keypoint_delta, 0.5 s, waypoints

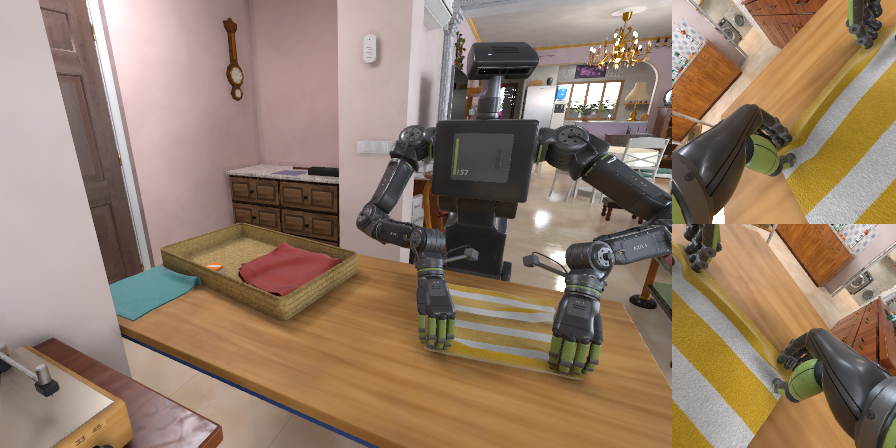R 228 478 632, 0 100 -2, -2 -2 -100, 23, tips 14 26 124, 21 65 126, 4 63 126, -12 62 121, -28 66 110. L 446 478 558, -1 100 -2, 60 2 80, 18, tips 14 -28 125, 22 -60 126, 4 -62 125, -12 -60 122, -28 -63 109. Base. Camera 1295, 0 31 95, 100 1 0

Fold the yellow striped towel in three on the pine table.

R499505508499500484500501516t500507500i500489499m500492499r500491500l500488499 L505505506490500485512501513t500488500i500506500m500510500r500512500l500510500 B500500500
